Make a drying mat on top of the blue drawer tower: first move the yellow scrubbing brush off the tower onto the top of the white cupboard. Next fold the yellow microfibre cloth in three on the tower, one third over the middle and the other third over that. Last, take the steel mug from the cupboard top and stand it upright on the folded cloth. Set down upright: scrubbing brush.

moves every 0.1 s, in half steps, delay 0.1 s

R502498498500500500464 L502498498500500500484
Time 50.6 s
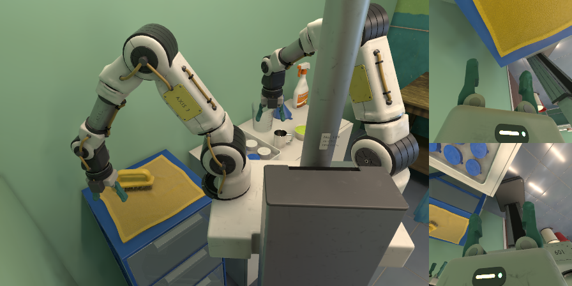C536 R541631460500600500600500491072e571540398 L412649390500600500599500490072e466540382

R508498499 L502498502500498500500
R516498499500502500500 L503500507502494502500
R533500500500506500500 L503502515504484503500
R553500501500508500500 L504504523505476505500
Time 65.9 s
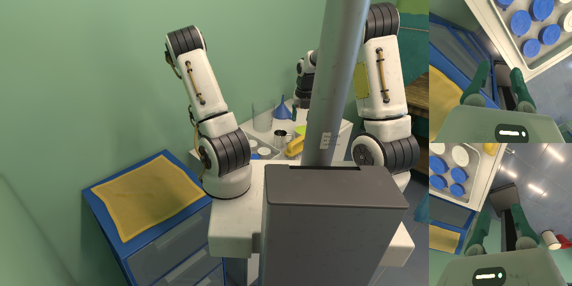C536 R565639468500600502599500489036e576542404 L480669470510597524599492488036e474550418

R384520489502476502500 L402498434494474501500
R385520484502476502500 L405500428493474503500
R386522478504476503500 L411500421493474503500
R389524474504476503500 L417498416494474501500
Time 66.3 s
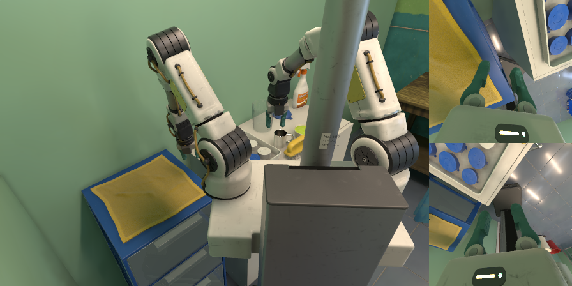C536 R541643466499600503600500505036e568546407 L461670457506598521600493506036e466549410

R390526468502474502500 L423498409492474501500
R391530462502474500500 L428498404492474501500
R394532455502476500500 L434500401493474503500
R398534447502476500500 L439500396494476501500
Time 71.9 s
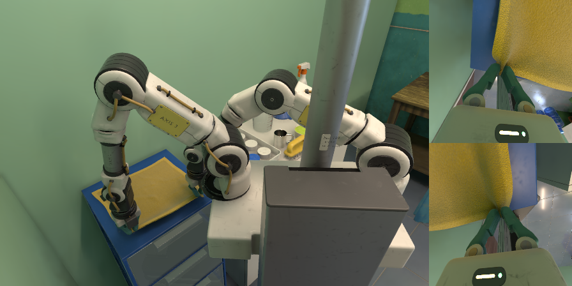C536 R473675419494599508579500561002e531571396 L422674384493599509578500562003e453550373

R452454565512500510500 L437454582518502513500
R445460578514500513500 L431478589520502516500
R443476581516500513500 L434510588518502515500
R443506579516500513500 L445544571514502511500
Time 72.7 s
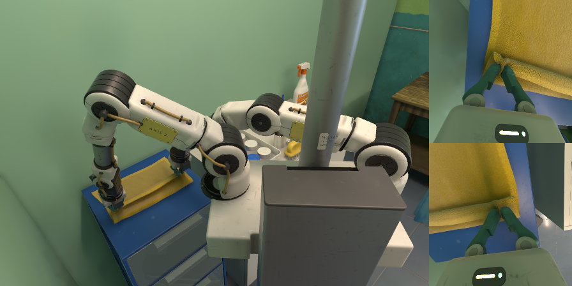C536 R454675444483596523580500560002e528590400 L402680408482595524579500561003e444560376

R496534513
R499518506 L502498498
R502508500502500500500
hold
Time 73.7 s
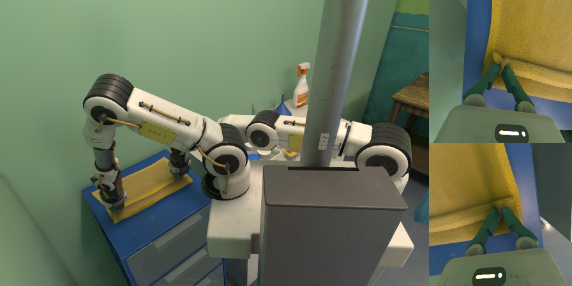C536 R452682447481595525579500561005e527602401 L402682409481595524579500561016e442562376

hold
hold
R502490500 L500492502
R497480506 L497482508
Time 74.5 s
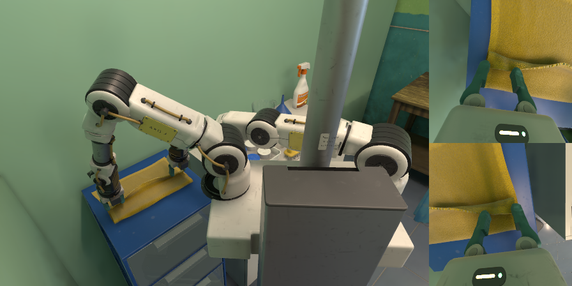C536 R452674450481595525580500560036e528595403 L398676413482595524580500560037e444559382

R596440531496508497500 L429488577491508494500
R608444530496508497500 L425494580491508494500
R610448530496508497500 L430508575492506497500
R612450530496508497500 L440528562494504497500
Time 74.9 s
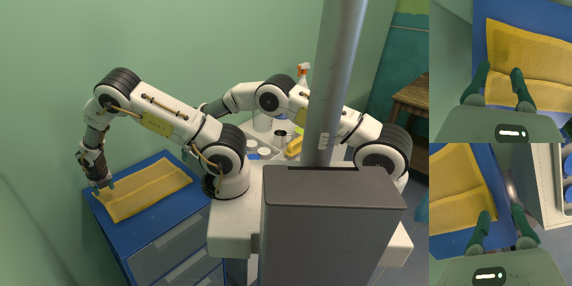C536 R470663457483596524583501556036e538572407 L384674428488597519583500556037e440569395

R612450532497508495500 L457544545
R610450532497508495500 L475550528
R610450530496508497500 L488542512
R612450530496508497500 L496530501
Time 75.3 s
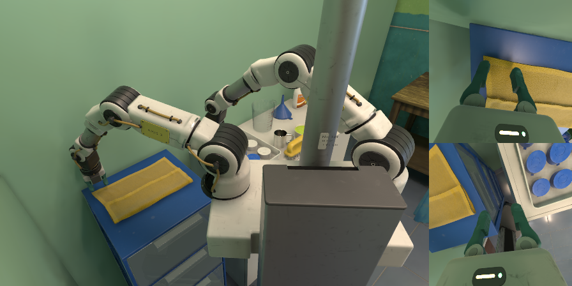C536 R492653464486596523586501552036e550558408 L376682437489598517584499555037e437583401

R612452532496508497500 L501516496
R610452532496508497500
R610450532496508497500
R608450532496508497500
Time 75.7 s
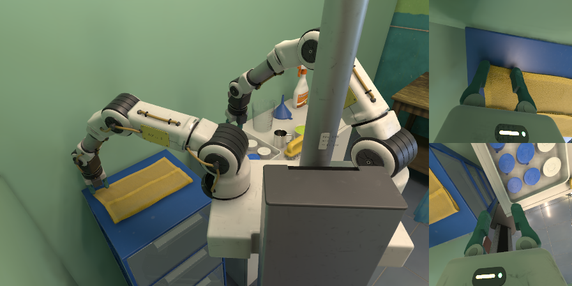C536 R511645469487597522588501548036e560551408 L376685438489598517584500555036e436584401

R606452531496508497500
R601456528496508497500
R581464523496506497500
R558474516496504497500
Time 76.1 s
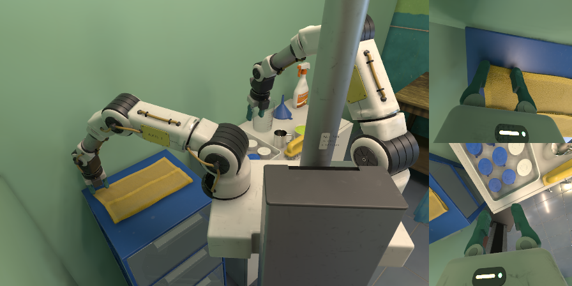C536 R533634476490598520591501542036e572544406 L376685438488598518584500555036e436584401

R533484508498502498500
hold
hold
R502498498
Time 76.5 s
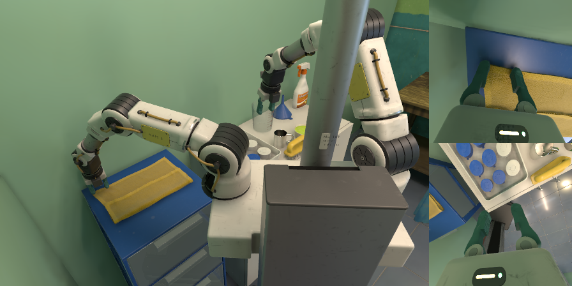C536 R539632478491598519591500541036e574544405 L376685438488598518584500555036e436584401

hold
L501500496500502500490
L501502496500502500490
L502504498500500500490
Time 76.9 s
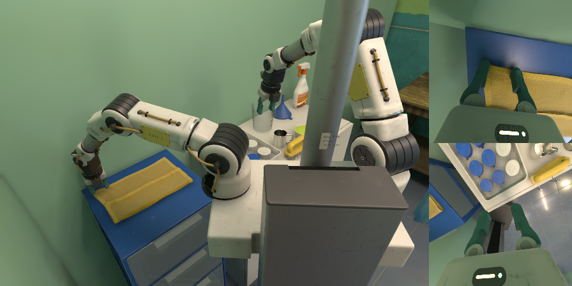C536 R539632478491598519591500541036e574544406 L376685438489598518584500554036e436585401

hold
hold
L503504496500500500490
L502504498500500500490
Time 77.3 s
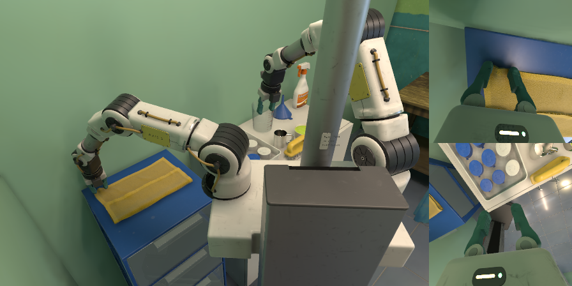C536 R539632478491598519591500541036e574544406 L376685438489598518584500555027e436585401

L502504498500500500490
hold
L503504496500500500490
L503502496500500500492
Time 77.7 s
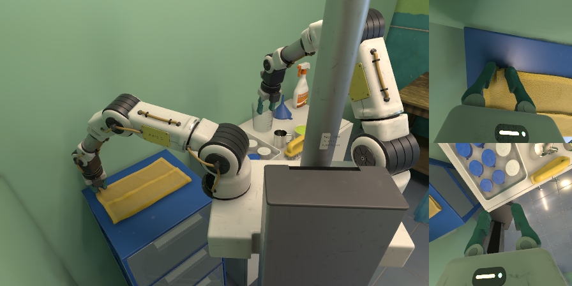C536 R539632478491598519591500541036e574544406 L376686438489598518584500555017e436585401

L503502496500500500492
L503502496500500500492
L501502496500500500495
hold
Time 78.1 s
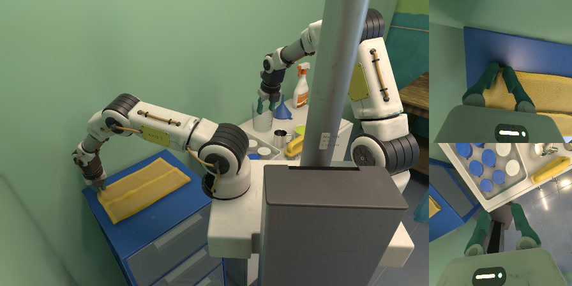C536 R539632478491598519591500541036e574544406 L376686438489598518584500555004e436585401

hold
hold
L505486493
L511468486500500500490
L521444473504500503500
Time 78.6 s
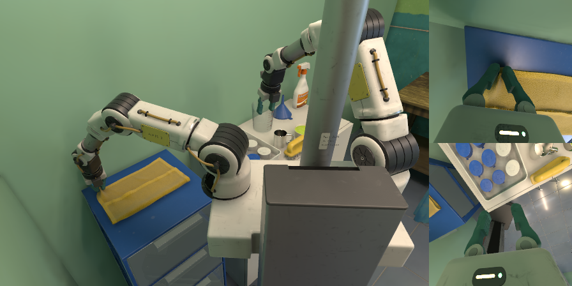C536 R539632478491598519591500541036e574544406 L377683437489598517584500555004e437582400

L532428459507498505500
L547424441514496511500
R503498496 L558434427522492514500
L563466420527492517500
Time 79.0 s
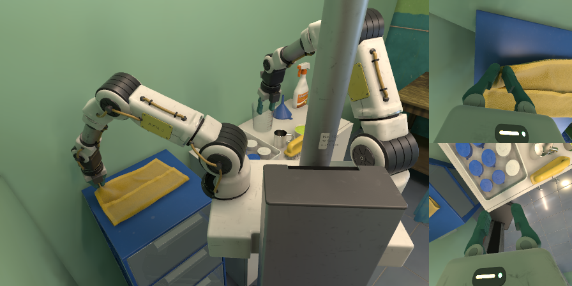C536 R539632478491598519591500541036e574544405 L383672429482596524582501557004e440568394

L561502421527492517500
L553534430520494514500
L543550443513496508500
L531548461508498503500
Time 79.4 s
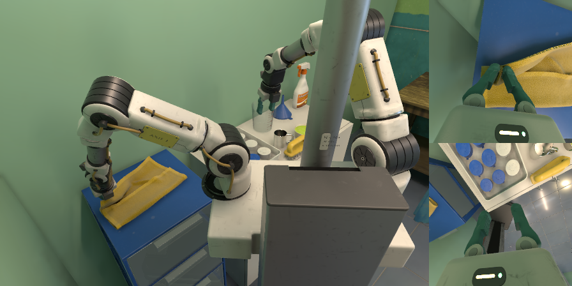C536 R539632478491598519591500541036e574544406 L395675413471588537579501561004e443563366

L523534476
L512516488
hold
hold
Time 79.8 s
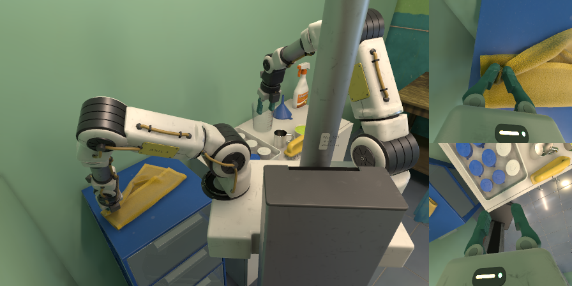C536 R539632478491598519591500541036e574544406 L397679410470587538579500561004e442567361

hold
hold
hold
L501498496
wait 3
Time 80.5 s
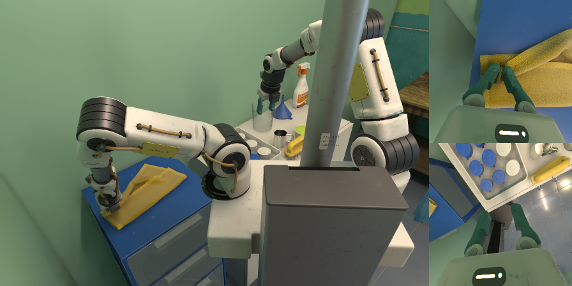C536 R539632478491598519591500541036e574544406 L397679410470587538579500561004e442567361

L505498497500496500500
L510498492500490500500
L515496486500482500500
L520496481500478500500
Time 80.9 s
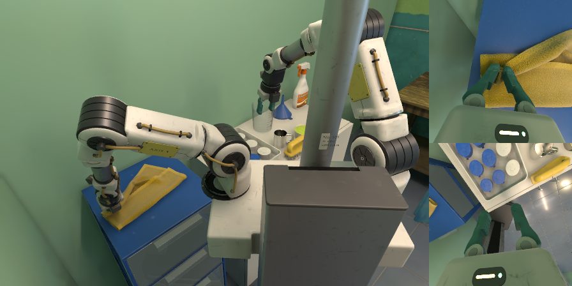C536 R539632478491598519591500541036e574544406 L399679408468588536575500566004e442566361

L517498483500480500500
L512500488500486500500
L505498493500492500500
L505498497
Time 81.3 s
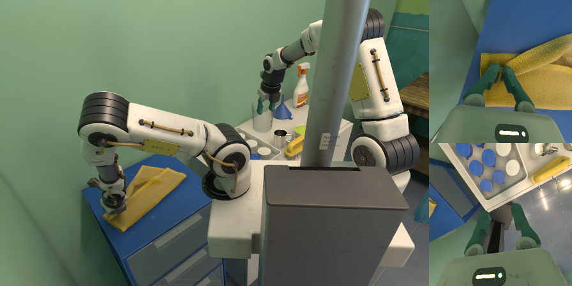C536 R539632478491598519591500541036e574544406 L401679406465588533568500573004e443565361

hold
hold
L502498498500500500532
hold
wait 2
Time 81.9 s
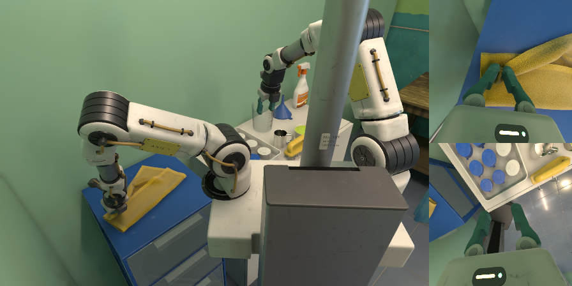C536 R539632478491598519591500541036e574544406 L401679406465588533568500574004e443564361

hold
hold
L502496498
L505488495
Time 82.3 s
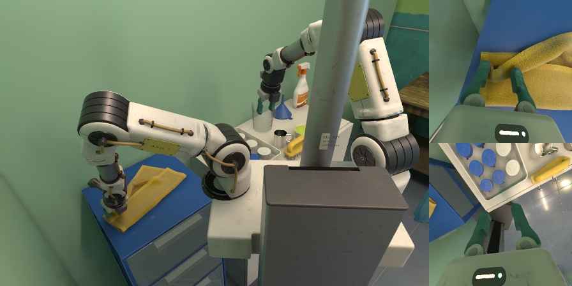C536 R539632478491598519591500541036e574544406 L401679406465588533568500574036e443564361

L510478492
L513462494500498500500
L518452503498494498500
L517452531497486493500
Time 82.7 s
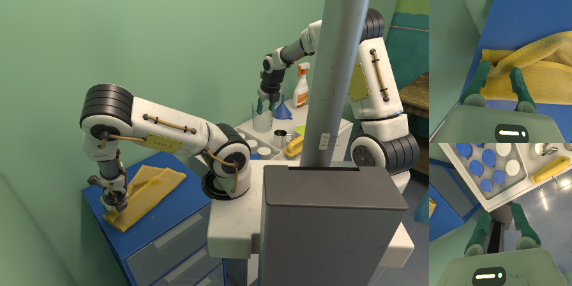C536 R539632478491598519591500541036e574544406 L403673405464588532566500575036e448558362

L513462563494478489500
L511478587492474486500
L509488597492472486500
L509496599494472487500
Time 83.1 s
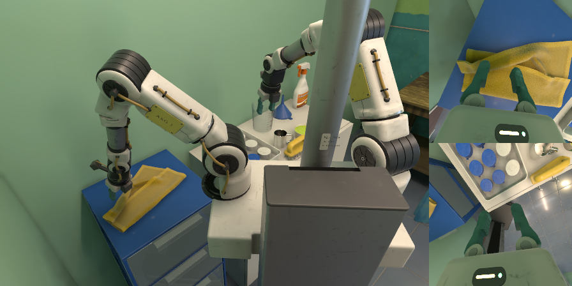C536 R539632478491598519591500541036e574544406 L405668420468592522553498585036e452551388

L509500599494472487500
L510504601492472486500
L512504606492470486500
L513508608492472488500
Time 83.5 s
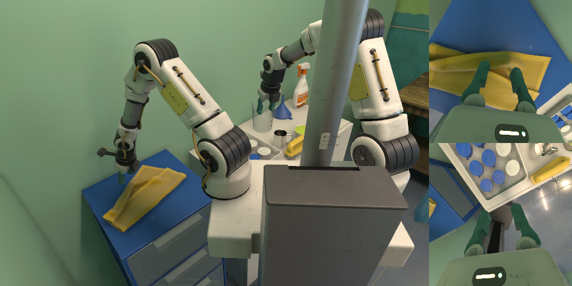C536 R539632478491598519591500541036e574544405 L407669440474596512535497594036e465556418

L514514606492472488500
L512532590494478491500
L510554571495486493500
L506562544498494498500
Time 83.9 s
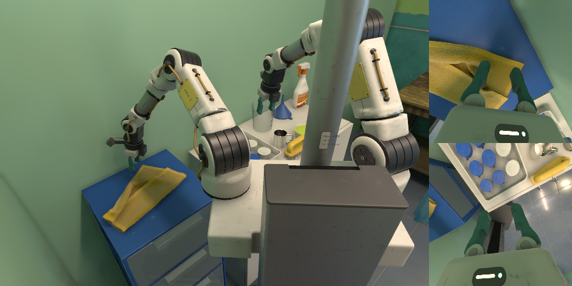C536 R539632478491598519591500541036e574544405 L409675459479598504520500598036e473571434

L506558525
L504542511
L502526502
L500512498
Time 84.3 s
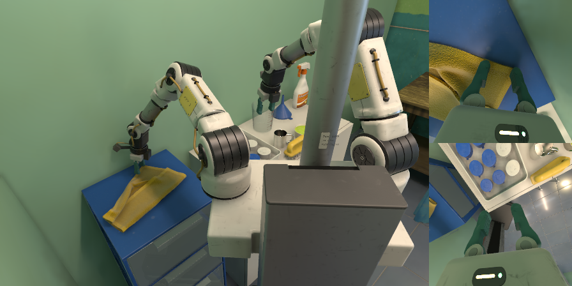C536 R539632478491598519591500541036e574544405 L409684463480598503519501598036e472578437

L503504496
hold
hold
L500502498500500500464
hold
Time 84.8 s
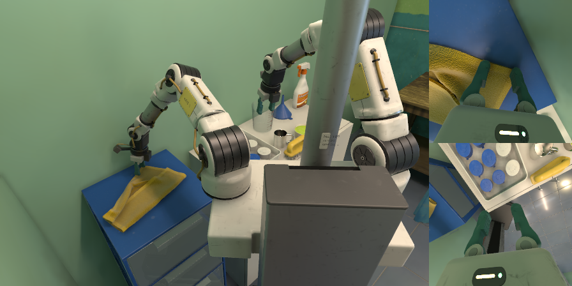C536 R539632478491598519591500541036e574544405 L409685463479598504519500598036e471579437

L503504496
hold
L501504496
hold
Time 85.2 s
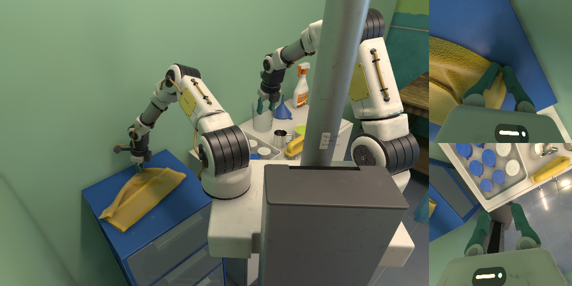C536 R539632478491598519591500541036e574544405 L409686463479598504519500598004e471580437

hold
L501502496
hold
hold
L505488495
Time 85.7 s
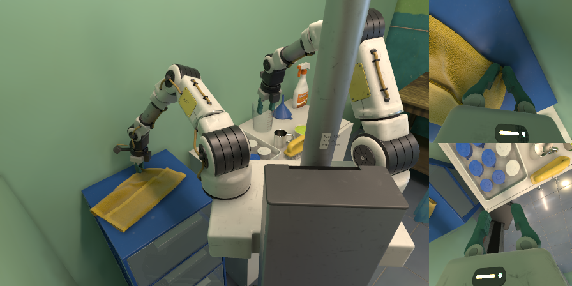C536 R539632478491598519591500541036e574544405 L409686463479598504519500598004e470580437

L511472494
L526450490502504502500
L539434487503508507500
L548430482506516511500
